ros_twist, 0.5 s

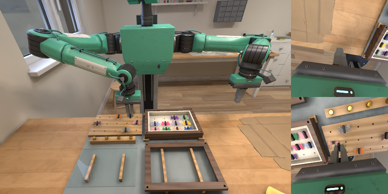R 497 -92 101, 0 0 -100, 1 -100 0, 7. L 488 412 164, 1 0 -100, 1 -100 0, 0. Base. Camera 1024 -3 528, -85 -2 -53, 0 100 -3

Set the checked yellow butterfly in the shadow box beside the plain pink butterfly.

right_twist: {linear: {x: -0.053, y: 0.236, z: -0.003}, angular: {x: 0.00, y: 0.00, z: 0.00}}
right_gripper: {position: 0.004}
left_twist: {linear: {x: 0.000, y: 0.001, z: 0.000}, angular: {x: 0.00, y: 0.00, z: 0.00}}
left_gripper: {position: 0.000}
cmd_vel: {linear: {x: 0.000, y: 0.000}, angular: {z: 0.000}}
